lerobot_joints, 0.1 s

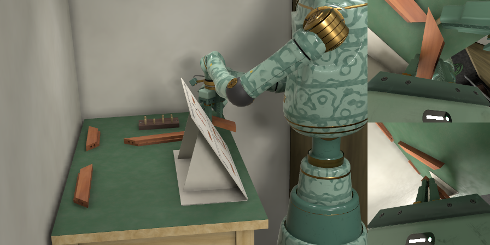R joints 4 16 -7 102 86 -70 -101, 457 -122 77, 47 76 -44, -61 -8 -79, 6. L joints 54 0 -72 83 91 -123 -105, 398 -54 76, 1 0 -100, -64 -77 0, 44. Torso joints 427. Base. Camera 240 1931 765, 13 -94 -33, -99 -12 -5
{"right_j1.pos": 3.9, "right_j2.pos": 15.6, "right_j3.pos": -7.0, "right_j4.pos": 102.1, "right_j5.pos": 86.2, "right_j6.pos": -69.9, "right_j7.pos": -101.3, "right_grip.pos": 6, "left_j1.pos": 54.5, "left_j2.pos": 0.1, "left_j3.pos": -72.1, "left_j4.pos": 82.7, "left_j5.pos": 90.5, "left_j6.pos": -122.5, "left_j7.pos": -104.6, "left_grip.pos": 40, "t1.pos": 427.0, "forward.pos": 0.0, "left.pos": 0.0, "turn_left.pos": 0.0}

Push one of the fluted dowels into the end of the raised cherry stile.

{"right_j1.pos": 3.8, "right_j2.pos": 15.1, "right_j3.pos": -7.5, "right_j4.pos": 102.4, "right_j5.pos": 85.2, "right_j6.pos": -69.6, "right_j7.pos": -100.8, "right_grip.pos": 0, "left_j1.pos": 54.5, "left_j2.pos": 0.1, "left_j3.pos": -72.1, "left_j4.pos": 82.8, "left_j5.pos": 90.5, "left_j6.pos": -122.6, "left_j7.pos": -104.5, "left_grip.pos": 31, "t1.pos": 427.0, "forward.pos": -0.1, "left.pos": -0.2, "turn_left.pos": 0.0}
